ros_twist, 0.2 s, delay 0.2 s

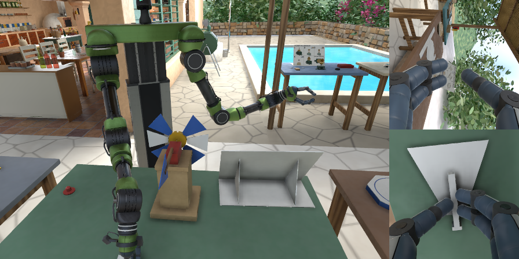R 747 -228 20, -4 2 -100, -94 35 4, 2, tips 0 -9 144, 12 10 146, -12 10 146. L 284 881 333, 70 71 -6, 8 1 100, 17, tips 0 18 145, 12 -17 147, -12 -16 146. Base. Camera 1340 -194 797, -85 28 -44, 33 95 -2

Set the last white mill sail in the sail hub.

right_twist: {linear: {x: -0.001, y: 0.043, z: 0.221}, angular: {x: -0.15, y: -0.39, z: 0.18}}
right_gripper: {position: 0.000}
right_thumb: {thumb_x: 0.000, thumb_y: 0.000, thumb_z: 0.000}
right_index: {index_x: 0.000, index_y: 0.000, index_z: 0.000}
right_middle: {middle_x: 0.000, middle_y: 0.000, middle_z: 0.000}
left_twist: {linear: {x: 0.000, y: 0.000, z: 0.000}, angular: {x: 0.00, y: 0.00, z: 0.00}}
left_gripper: {position: 0.017}
left_thumb: {thumb_x: 0.000, thumb_y: 0.000, thumb_z: 0.000}
left_index: {index_x: 0.000, index_y: 0.000, index_z: 0.000}
left_middle: {middle_x: 0.000, middle_y: 0.000, middle_z: 0.000}
cmd_vel: {linear: {x: 0.000, y: 0.000}, angular: {z: 0.00}}
